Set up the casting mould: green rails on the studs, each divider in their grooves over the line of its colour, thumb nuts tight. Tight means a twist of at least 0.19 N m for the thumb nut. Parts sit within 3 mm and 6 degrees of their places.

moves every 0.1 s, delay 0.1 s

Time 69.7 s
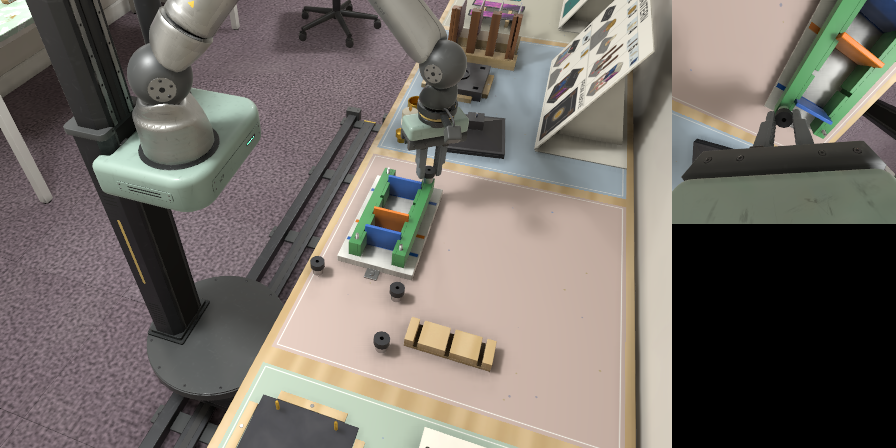C545 R543673462500600500401500484023e480560497

R500500500500554500500
R500500500500553500500
R500500500500549500500e505512520
R500500500500541501513
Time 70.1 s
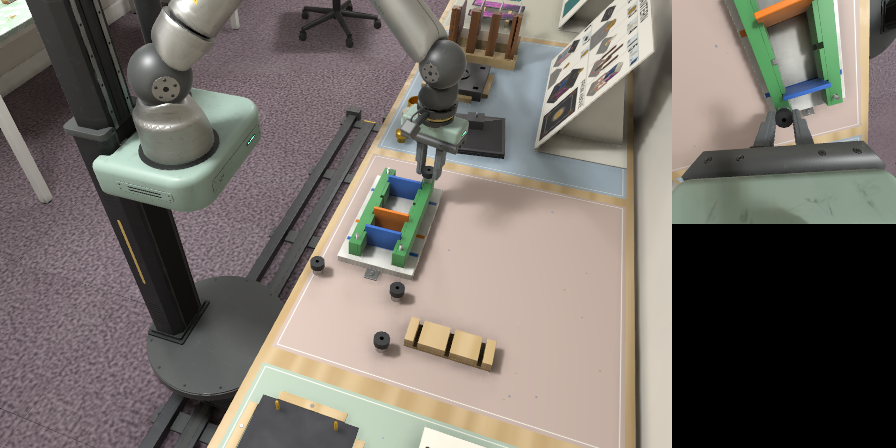C545 R543673462500600500428500569023e482565508

R500500500500524501500
hold
R500501500
R500500500500496500500
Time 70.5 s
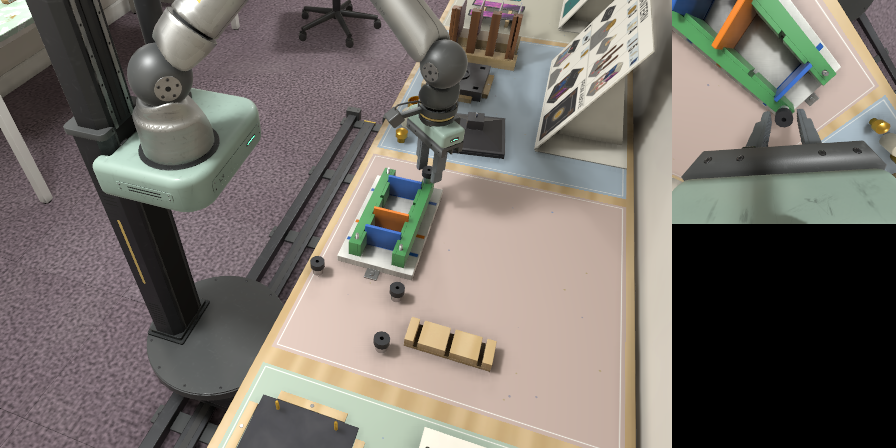C545 R543673462500600500451500587036e483567510

R500500500500477500500
R500500500500456500500
R500500500500447500500
R500500500500445499500
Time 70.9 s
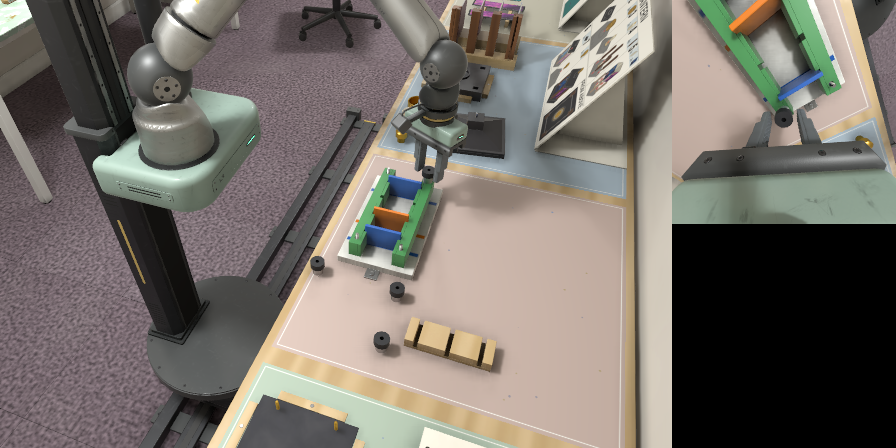C545 R543673462500600500424500566036e482565506

R500500500500445500500
R500499500500446500500
R500499500500446500500e496493484
R499500500500445500500
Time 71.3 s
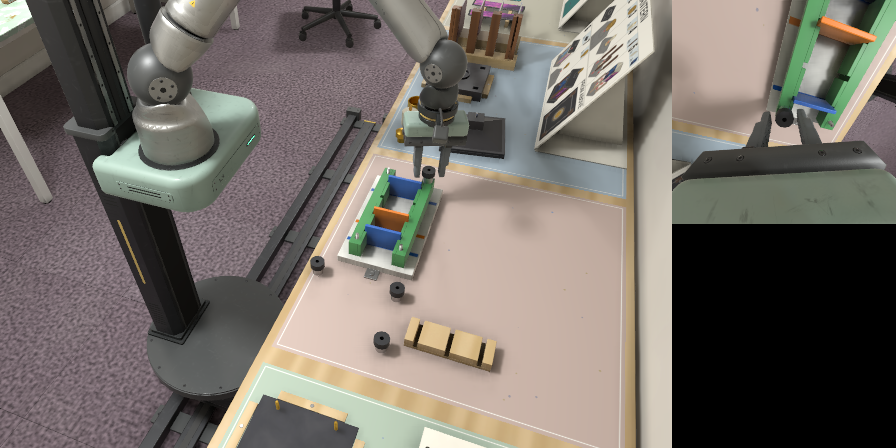C545 R543673462500600500401500488036e480560497

R500501500500445500500
R500500499500446500500
R500499500500446500500
R500500500500446500500
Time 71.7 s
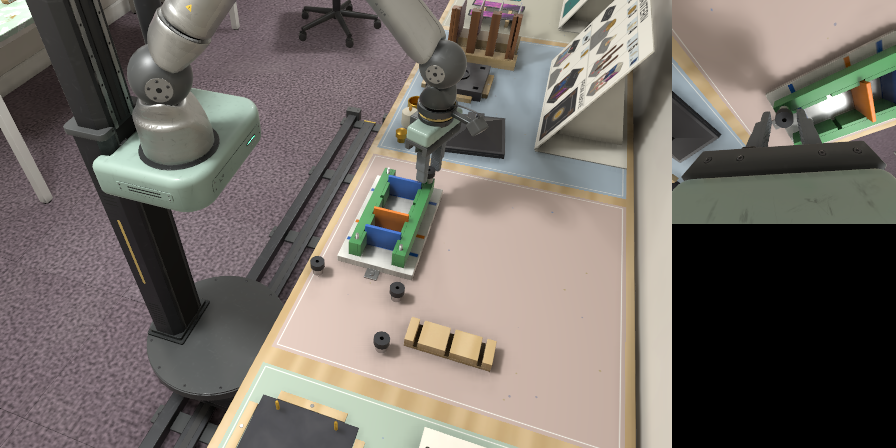C545 R543673462500600500451500413036e477557488

R500500500500446500500
R500500500500445500500
R500500500500445500500e498499486
R500500500500446500500
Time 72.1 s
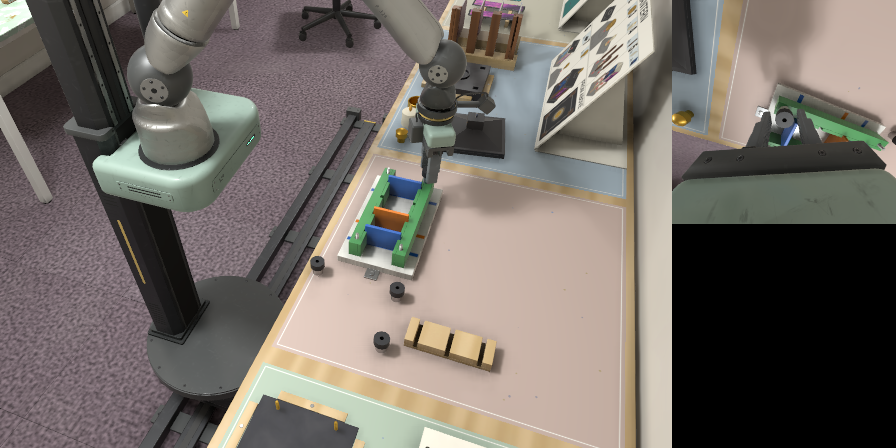C545 R543673462500600500522500403036e476556481

R500500500500446500500
R500500500500446500500
R500500500500445500500
R500500500500445500500
